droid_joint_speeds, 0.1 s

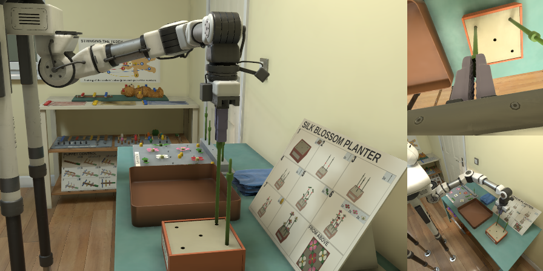R joints 8 106 92 79 75 92 92, 630 -442 269, 1 0 -100, 2 -100 0, 5. Torso joints 678. Base. Camera 434 -1248 466, 19 95 -23, 98 -19 2

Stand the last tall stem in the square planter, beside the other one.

[-0.02, -0.04, 0.02, 0.04, 0.03, -0.04, -0.01, 1.00, 0.000, 0.000, 0.000, 0.00]
